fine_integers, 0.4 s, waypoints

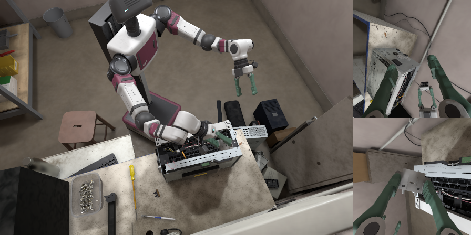R 667 -294 356, 72 20 -66, -64 -19 -75, 49. L 667 4 320, 57 -56 -60, 75 5 66, 66. Camera 669 -622 1216, -23 36 -90, 87 48 -3
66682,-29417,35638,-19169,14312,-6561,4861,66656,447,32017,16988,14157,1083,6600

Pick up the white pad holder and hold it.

68612,-15196,34158,-18575,14286,-4363,3800,66636,464,32021,16986,14151,1076,6600
